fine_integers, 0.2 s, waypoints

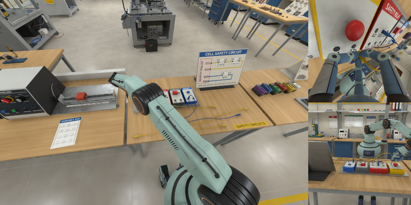R 525 202 89, -16 -65 -75, -19 -72 67, 8, tips 0 -11 142, 12 3 143, -12 3 144. Base. Camera 44 199 715, 58 -8 -81, -14 -99 0
52453,20152,8907,23973,-3021,-1052,767,0,-1070,14193,1193,340,14325,-1196,327,14350,0,0,0

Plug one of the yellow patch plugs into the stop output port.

52814,20088,8296,23847,-3007,-1040,0,0,-1043,14255,436,208,14002,-414,301,13987,-21,28,-3
